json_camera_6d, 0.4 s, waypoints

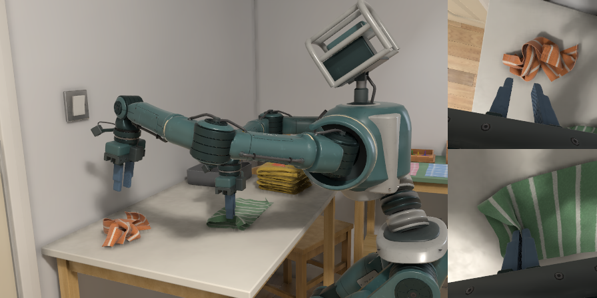R 20 192 1286, 3 99 16, 39 -16 91, 2. L -269 94 1153, -15 96 26, 44 -17 88, 29. Base. Camera 1237, -4 -98 -19
{"right": {"position": [0.020, 0.192, 1.286], "rotation": [-0.920, -0.040, 0.390, 0.391, -0.160, 0.906], "gripper": 0.002}, "left": {"position": [-0.269, 0.094, 1.153], "rotation": [-0.887, -0.242, 0.393, 0.437, -0.171, 0.883], "gripper": 0.029}, "base": [0.000, 0.000, 0.000]}

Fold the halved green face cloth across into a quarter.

{"right": {"position": [0.019, 0.203, 1.284], "rotation": [-0.920, -0.042, 0.390, 0.390, -0.181, 0.903], "gripper": 0.017}, "left": {"position": [-0.268, 0.094, 1.153], "rotation": [-0.887, -0.242, 0.393, 0.437, -0.171, 0.883], "gripper": 0.029}, "base": [0.000, 0.001, 0.001]}
